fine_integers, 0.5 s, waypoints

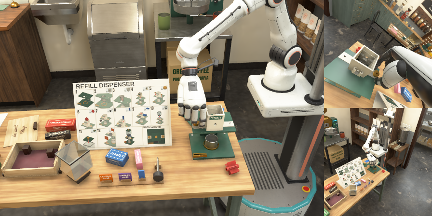R 540 346 155, -1 0 -100, -1 100 0, 12, tips 9 42 176, 34 88 178, 9 63 99, -14 59 88, -30 58 80. Base. Camera 705 1273 940, -2 -80 -61, -100 5 -3
54029,34626,15493,81,-31289,57,1220,942,4196,17650,3435,8787,17845,930,6305,9921,-1367,5860,8850,-3039,5794,7975,0,0,0

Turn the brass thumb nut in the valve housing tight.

54034,34620,15493,75,-31291,58,9,1262,5639,17667,3498,7223,17553,930,6295,9834,-1373,5855,8779,-3002,5799,7980,-14,10,-2
